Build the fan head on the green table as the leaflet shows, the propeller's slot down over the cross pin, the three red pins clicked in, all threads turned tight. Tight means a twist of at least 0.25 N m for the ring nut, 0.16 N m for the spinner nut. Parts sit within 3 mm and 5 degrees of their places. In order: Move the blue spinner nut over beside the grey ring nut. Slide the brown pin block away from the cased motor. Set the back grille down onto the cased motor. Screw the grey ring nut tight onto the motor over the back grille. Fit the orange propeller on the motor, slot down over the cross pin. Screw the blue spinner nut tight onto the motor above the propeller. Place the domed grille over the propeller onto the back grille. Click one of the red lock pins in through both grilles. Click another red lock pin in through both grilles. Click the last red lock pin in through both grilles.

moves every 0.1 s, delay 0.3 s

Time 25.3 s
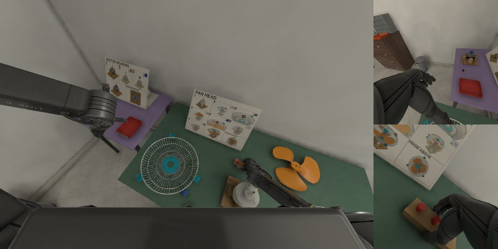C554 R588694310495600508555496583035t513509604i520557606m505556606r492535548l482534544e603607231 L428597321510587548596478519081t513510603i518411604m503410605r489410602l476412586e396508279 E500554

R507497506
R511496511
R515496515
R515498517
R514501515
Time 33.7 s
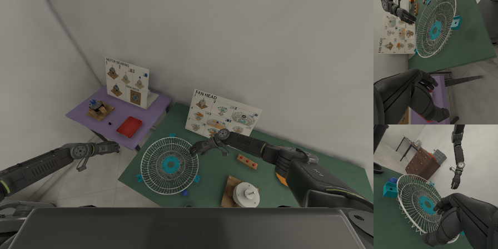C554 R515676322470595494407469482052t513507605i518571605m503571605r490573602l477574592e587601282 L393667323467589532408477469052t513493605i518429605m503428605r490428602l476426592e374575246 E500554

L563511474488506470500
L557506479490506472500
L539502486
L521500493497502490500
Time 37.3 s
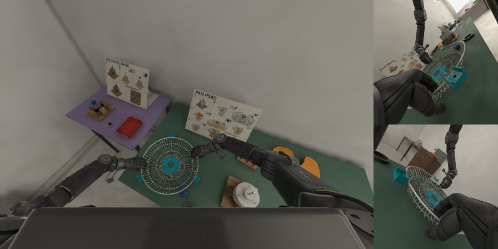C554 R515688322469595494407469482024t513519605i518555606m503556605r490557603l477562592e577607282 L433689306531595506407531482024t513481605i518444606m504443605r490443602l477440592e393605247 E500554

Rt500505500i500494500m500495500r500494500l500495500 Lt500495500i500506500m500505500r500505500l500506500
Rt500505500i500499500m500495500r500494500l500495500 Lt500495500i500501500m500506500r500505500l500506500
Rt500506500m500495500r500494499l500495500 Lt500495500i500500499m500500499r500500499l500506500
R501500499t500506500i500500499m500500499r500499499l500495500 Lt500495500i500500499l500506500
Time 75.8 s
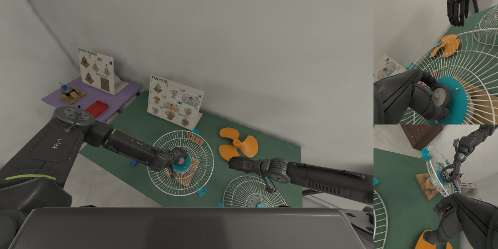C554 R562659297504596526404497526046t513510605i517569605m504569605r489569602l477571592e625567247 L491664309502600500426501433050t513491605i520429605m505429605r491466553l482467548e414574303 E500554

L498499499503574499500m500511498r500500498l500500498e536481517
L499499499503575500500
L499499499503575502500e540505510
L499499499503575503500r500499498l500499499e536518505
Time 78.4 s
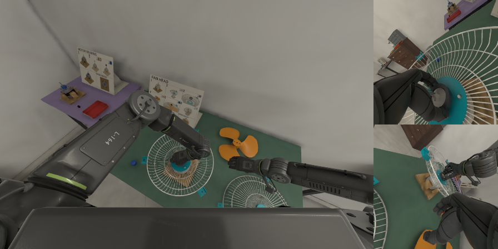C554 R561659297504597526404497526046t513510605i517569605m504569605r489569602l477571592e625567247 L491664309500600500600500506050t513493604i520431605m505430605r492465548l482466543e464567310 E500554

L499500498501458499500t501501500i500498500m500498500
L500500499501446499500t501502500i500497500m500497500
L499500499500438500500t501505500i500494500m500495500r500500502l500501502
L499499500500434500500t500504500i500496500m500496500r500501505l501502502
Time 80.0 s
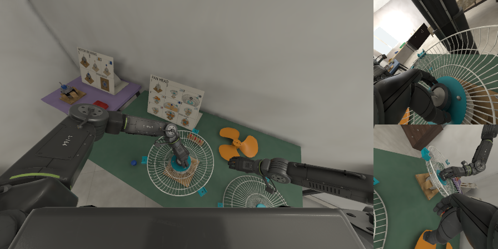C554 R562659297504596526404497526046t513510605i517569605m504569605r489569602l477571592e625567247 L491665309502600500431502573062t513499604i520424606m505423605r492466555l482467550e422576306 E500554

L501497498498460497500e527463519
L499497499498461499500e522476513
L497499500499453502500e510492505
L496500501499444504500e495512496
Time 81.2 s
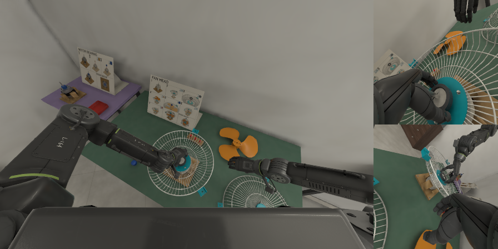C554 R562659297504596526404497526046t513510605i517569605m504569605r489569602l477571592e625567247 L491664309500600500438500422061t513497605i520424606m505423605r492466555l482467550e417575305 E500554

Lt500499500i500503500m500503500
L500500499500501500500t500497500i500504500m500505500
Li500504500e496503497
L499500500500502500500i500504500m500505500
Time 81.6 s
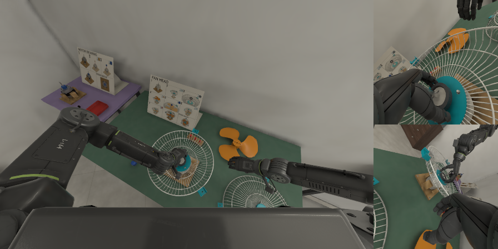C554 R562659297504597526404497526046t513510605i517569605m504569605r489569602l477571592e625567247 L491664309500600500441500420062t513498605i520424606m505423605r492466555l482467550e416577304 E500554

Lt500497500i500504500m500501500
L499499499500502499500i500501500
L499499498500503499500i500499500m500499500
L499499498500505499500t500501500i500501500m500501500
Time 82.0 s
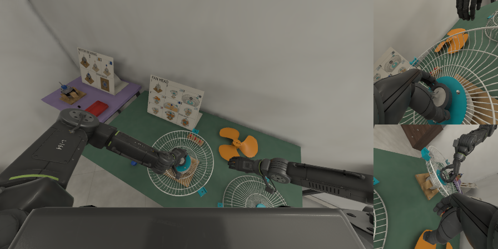C554 R562659297504597526404497526046t513510605i517569605m504569605r489569602l477571592e625567247 L491665309500600500439500420055t513495605i520428605m505428606r492466555l482467550e416577303 E500554

L499500499500510499500t500491500i500506500m500506499r500500499l500500499
L499500500500519498500t501481498i499511499m500511498r500500497l501500498
L499500499501531497500t501476497i499513499m500513498e496480506
L499499499501547496500l501500498
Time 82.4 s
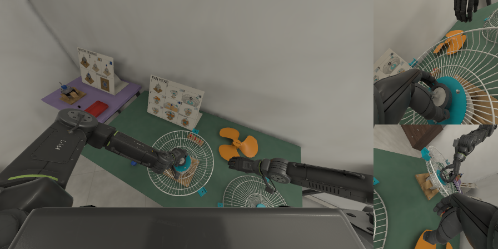C554 R562659297504597526404497526046t513510605i517569605m504569605r489569602l477571592e625567247 L491665309500600500436500423054t513494605i520427605m505427606r492466555l482467550e415577303 E500554

L499499499502561496500t501476496i499513499m500513498r500500498l500500498
L498499499502569496500r500500498
L498499499503573497500t501475496r500500498l500500498
L498499499503574499500i499511499r500500498
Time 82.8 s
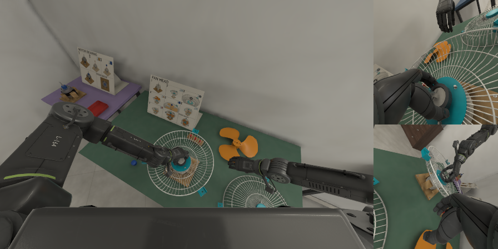C554 R562659297504596526404497526046t513510605i517569605m504569605r489569602l477571592e625567247 L491665309503600500413503451050t513492605i520430605m505430605r492466552l483467547e414572304 E500554

L499499499503575500500e541494514
L499499499503575501500m500511497r500500498l500499498e539507509
L499499499503575502500e535520504
L499499499503575504500e535528500
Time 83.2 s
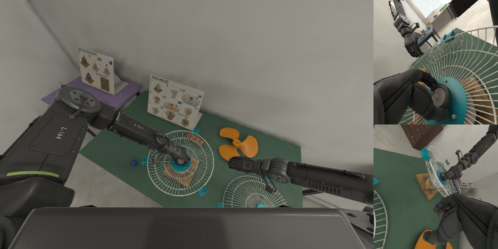C554 R562659297504597526404497526046t513510605i517569605m504569605r489569602l477571592e625567247 L491665309506600500404506528050t513493605i520431606m505430606r492466550l482467545e422564309 E500554

L499500499503574505500r500499499l500499499e537533497
L499500500502574504500
L499500500501574503500
L499499500501574502500e550508498
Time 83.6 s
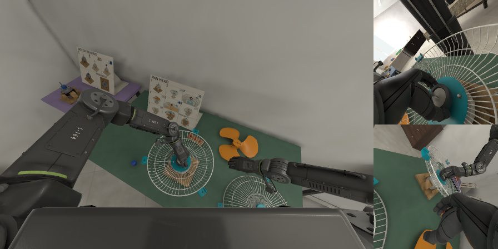C554 R562659297504597526404497526046t513510605i517569605m504569605r489569602l477571592e625567247 L491665309504600499456502590050t513493605i520431606m505431605r492466549l482466544e433567311 E500554

L500499500501574501500r499499499l500499499
L500499500500574501500
L500499499500575501500
L500499499500575501500
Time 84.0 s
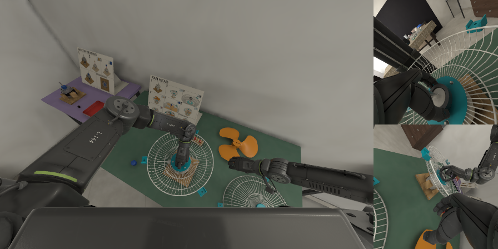C554 R561659297504597526404497526046t513510605i517569605m504569605r489569602l477571592e625567247 L490665309501600500535500594050t513493605i519431606m505431605r492465548l482466543e447573311 E500554

L500499499500570500500
L500499499500550500500
hold
hold
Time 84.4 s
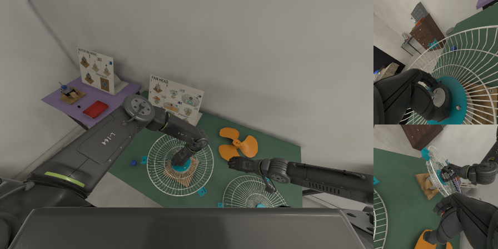C554 R561659297504597526404497526046t513510605i517569605m504569605r489569602l477571592e625567247 L490665309500600500592500538050t513493605i520431606m505431605r491465547l482465542e459571310 E500554

hold
hold
hold
hold
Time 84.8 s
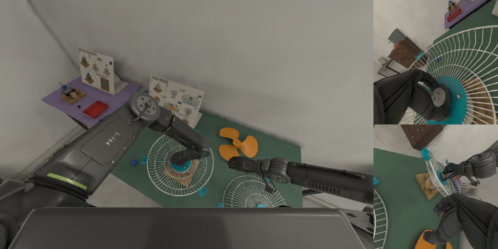C554 R561659297504597526404497526046t513510605i517569605m504569605r489569602l477571592e625567247 L491665309500600500600500506050t513493605i520431606m505431605r491465547l482465542e464568310 E500554

Lt500474496r500499500
L500499498
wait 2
L500498498500499500500t499482498i500508499m500508499
L500498498500495500500t500495500i500503500m500503500
L500499498500485500500t500501500i499500500m500499500
L499499498500474500500t500502500i499499500e494504500
L499499499501458500500t500502500i499499500m500499500
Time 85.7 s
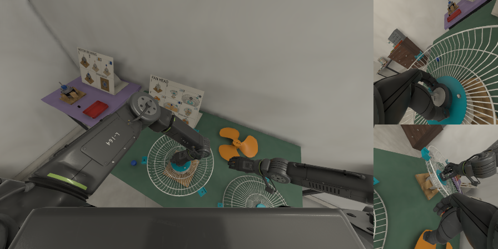C554 R561659297504597526404497526046t513510605i517569605m504569605r489569602l477571592e625567247 L491665309500600500600500507050t513493605i520430605m505430605r491464547l482465542e464568310 E500554

L500499499501446499500t500502500i500498500m500498500
L499499499500438499500t500504500i500496500m500495500r500500501l500500501
L499500500500434499500t500503500i500495500r500502503l500501503
L498500500500432500500i500497500r500502506l501502505
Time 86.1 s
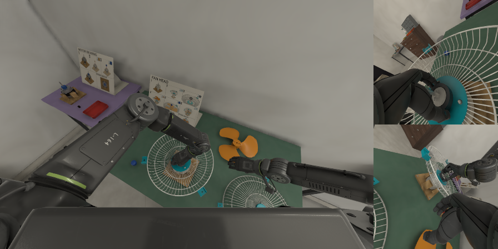C554 R561659297504596526404497526046t513510605i517569605m504569605r489569602l477571592e625567247 L491665309500600500593500537055t513495605i520428605m505428605r491464547l482465542e462570310 E500554

L498500500500432500500r500501503l500501503
L498499499499432499500r500500502l501501504e446513496
L497500500499431499500r500500502l500501503
L497500500498431497500t506499500
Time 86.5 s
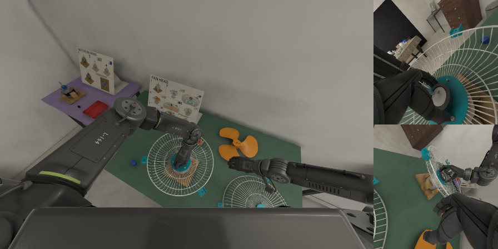C554 R561659297504597526404497526046t513510605i517569605m504569605r489569602l477571592e625567247 L491665309500600501545499589062t509498605i520423606m505423605r491466551l482466546e453574310 E500554

L497499500498431496500t501499500
L498499499498431496500r500500502l501500501
L501498500498431496500m498501500
L503499501497431497500m496499500
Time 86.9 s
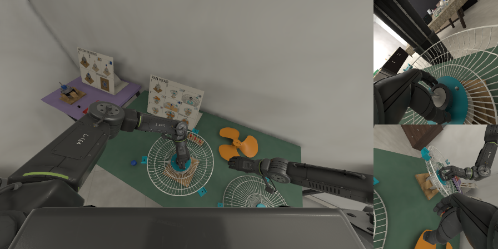C554 R562659297504597526404497526046t513510605i517569605m504569605r489569602l477571592e625567247 L491665309501600500472500596062t513498605i520423606m506423605r491466553l482467549e436576309 E500554

L502499501497432497500
L502499498497439497500
L501497497497447497500e522453521
L499496497498453497500e526462519
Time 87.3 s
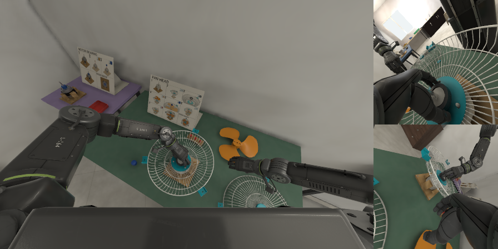C554 R562659297504596526404497526046t513510605i517569605m504569605r489569602l477571592e625567247 L491665309503600500414503550061t513498605i520424606m505424605r491466555l482467550e418576305 E500554

L497498500499449500500e519480511
L495500501499443504500e503504500
L495502501499437507500t501496500e489527490
L494502498498436508500e481547480
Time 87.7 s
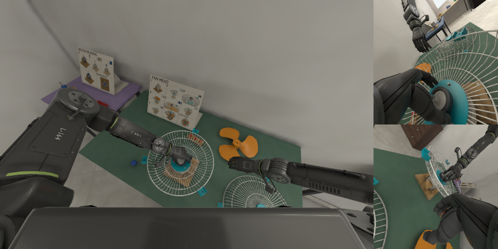C554 R562659297504597526404497526046t513510605i517569605m504569605r489569602l477571592e625567247 L493664308508600498401508493065t512501604i520423606m505423605r491466555l482467550e421564309 E500554

L493502496498450507500t502495500e483546479
L494501495499470505500t503495501e490532485
Lt501498500e496516492
Lt500501500
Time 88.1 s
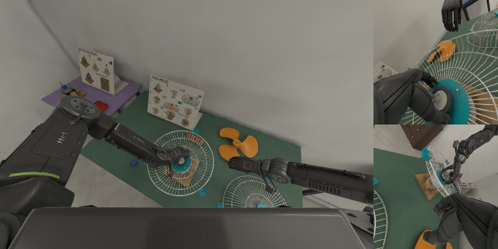C554 R562659297504596526404497526046t513510605i517569605m504569605r489569602l477571592e625567247 L492664310504600501427503432064t511500604i520423606m505423605r491466555l482467550e419569307 E500554

hold
hold
Lt500498500i500501500m500502500e498503498
L500499499500501500500t500494500i500504500m500505500e496504497
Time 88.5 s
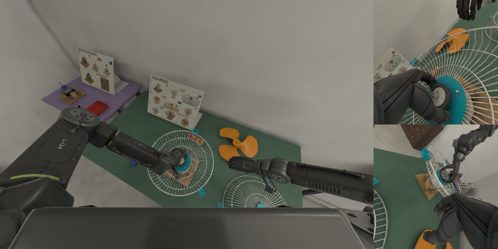C554 R562659297504597526404497526046t513510605i517569605m504569605r489569602l477571592e625567247 L491665309500600500440500420061t513497604i520423606m505423605r491466555l482467550e416577304 E500554

Le494505495
Lt500494500i500504500m500505500
L499499499500501500500t499500500i500504500m500500501e493506494
Li500504500e493506494
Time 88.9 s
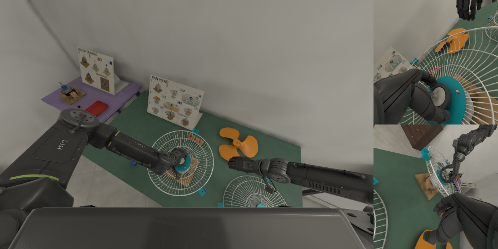C554 R562659297504596526404497526046t513510605i517569605m504569605r489569602l477571592e625567247 L491665309500600500440500420056t513494604i520426606m505426605r491466555l482467550e416578303 E500554

L499499499500502500500t500494500i500502500m500503500
Lt501481498i499506499m500509498r500500498l500500498e494506494
Lt502471495i499512499m500514497
L499500499500502499500t502470494i499514499m500514497r500500498
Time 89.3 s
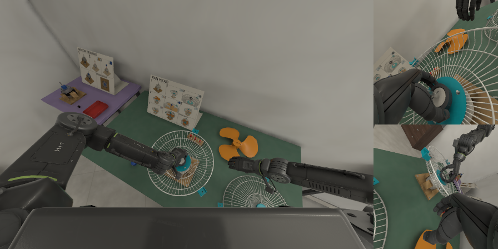C554 R562659297504597526404497526046t513510605i517569605m504569605r489569602l477571592e625567247 L491664309500600500439500421054t513494604i520428605m505426606r491466555l482467550e414579301 E500554

L499499499500508499500t502470493i499515499m500516497r500500498l501500498
L499499499500516498500t502470493r500500498
L499500500501528497500r500500498l501500498e498479508
L499500500501539496500r500500498l500500498
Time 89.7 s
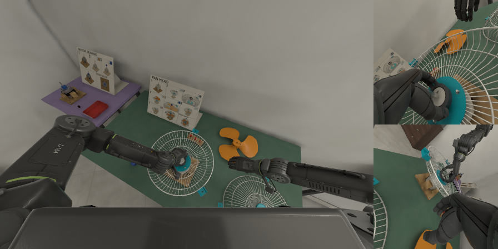C554 R562659297504596526404497526046t513510605i517569605m504569605r489569602l477571592e625567247 L491665309500600500438500422050t513491604i520429605m505428605r492466553l482467548e413581300 E500554

L499500499501551496500
L499499499502560497500r500500498l500500498
L499499499502566497500
L499499499503569498500
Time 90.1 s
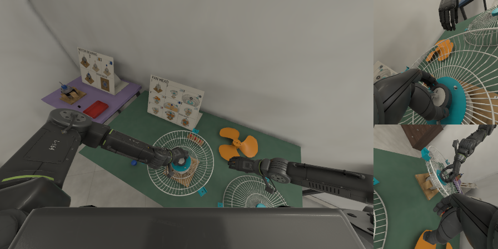C554 R562659297504596526404497526046t513510605i517569605m504569605r489569602l477571592e625567248 L491665309503600500417502445049t513491604i520429605m505429605r492466551l483467546e412576302 E500554

L499499499503570499500m500514497r500499498l500499499e547481520
L500499499503570500500e543492514
L500499499503570501500e537506508
L500500499502570503500e533518503
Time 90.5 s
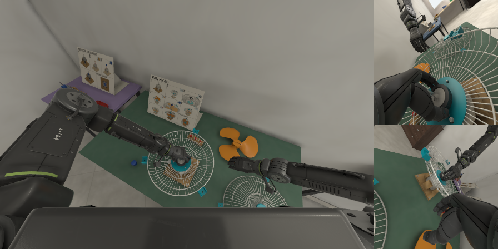C554 R562659297504597526404497526046t513510605i517569605m504569605r489569602l477571592e625567247 L492665309505600500401505513049t513492604i520430606m505430606r492466549l482467544e420565309 E500554

L500500499502570504500e533527500
L499500499502570504500e533533497
L499500499502570504500t499468493i499512498m500512497r500499499l500499499e533534494
L499500499501569503500
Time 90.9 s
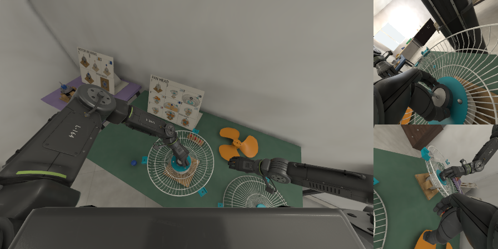C554 R562659297504597526404497526046t513510605i517569605m504569605r489569602l477571592e625567247 L492665309504600500438503578050t515493604i520431606m505431606r492465548l482466544e432564312 E500554

L500500499501565502500
L500500499500559501500
L500499499500553501500e533502498
L500499499500547501500
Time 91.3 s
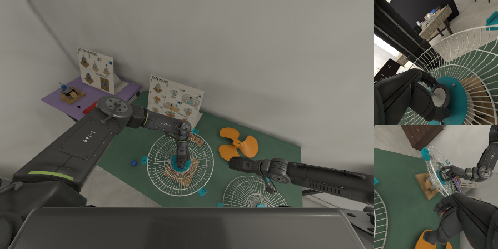C554 R562659297504597526404497526046t513510605i517569605m504569605r489569602l477571592e625567247 L491665309501600500510500600050t514492604i520431605m505430605r492464547l482465543e442573311 E500554

L500499498500541501500t499468493
L500499498500536500500e523492499
L500499498500531500500
L500499498500526500500
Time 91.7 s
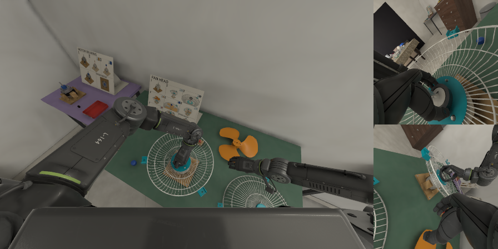C554 R561659297504597526404497526046t513510605i517569605m504569605r489569602l477571592e625567247 L491665309500600500562500578050t514492604i520430605m505430605r492464547l482465543e453574310 E500554

L500499498500518500500
hold
hold
Lt497469493m500514497
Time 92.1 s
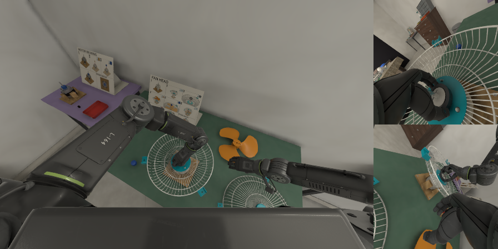C554 R561659297504597526404497526046t513510605i517569605m504569605r489569602l477571592e625567247 L491665309500600500584500554049t514492604i520430605m505429605r492464547l482465543e459572310 E500554

hold
hold
L499499498500512500500
L499499498500523500500t496469493
L499499498500532500500
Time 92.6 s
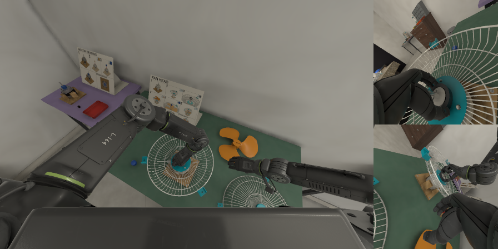C554 R561659297504597526404497526046t513510605i517569605m504569605r489569602l477571592e625567247 L491665309500600499587500549049t515491604i520430605m505429605r492464547l482465543e460571310 E500554

L499499498501533500500
L499499499500525500500t494469493i500514499
L499499499500515501500
Lt490469493m502513497
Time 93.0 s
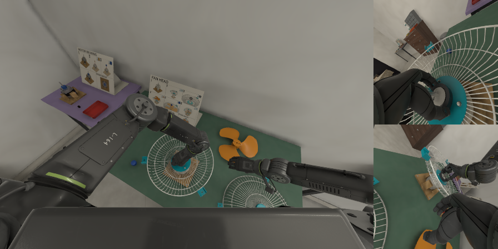C554 R561659297504597526404497526046t513510605i517569605m504569605r489569602l477571592e625567247 L491665309500600499594500533049t516491604i519429605m504430605r492464547l482465543e462570310 E500554

hold
L498499499500503500500t488470492
hold
Lt486470492
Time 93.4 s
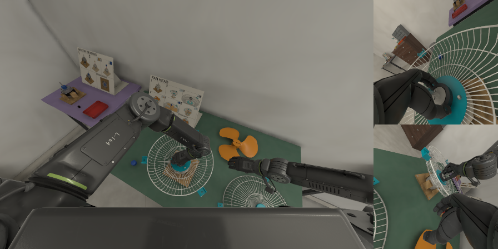C554 R561659297504597526404497526046t513510605i517569605m504569605r489569602l477571592e625567247 L491665309500600500599500513049t519491605i519429605m503430605r492464547l482465543e464568310 E500554

hold
Rt500497500i501503500m500501500r500499500
Rt500491501i501510501m500506501r500487496l501495500 Lt485469491
Rt500484500i502513501m501514501r501474483l503475494
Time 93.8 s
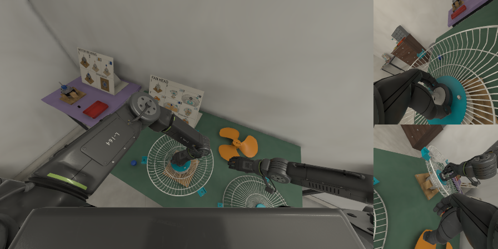C554 R561659297504597526404497526046t513510605i517569605m504569605r489569602l477571592e625567247 L491665309500600499599500512049t518491605i519429605m504430605r492464547l482465543e464568310 E500554

Rt500483499i502517499m502518500r502467464l506462476
Rt500488498m502515499r502477462l504470464
Rr501491474l502487467
Rt500497499l500498482
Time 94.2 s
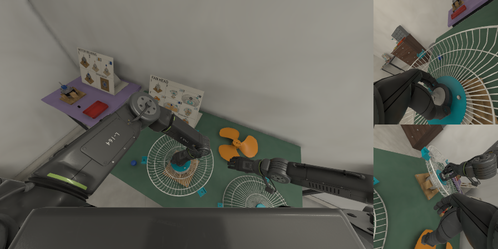C554 R561659297504597526404497526062t512502606i518578606m504575606r489556597l478563592e625567247 L491665309500600500599500512049t517491605i519429605m504430605r492464547l482465543e464568310 E500554

Rr500500497l500500492
R499500499t500502501i500499500m500497500r500500496l500500496 Lt493476495i501510499m501510498
R501502505496501500500t500507502m500498500 Lt496492500i500503500m501504500
R504505512492501501500t500512503i500496501m500496501r500500497l501500498 L499500498t500501500i500499500m500499500
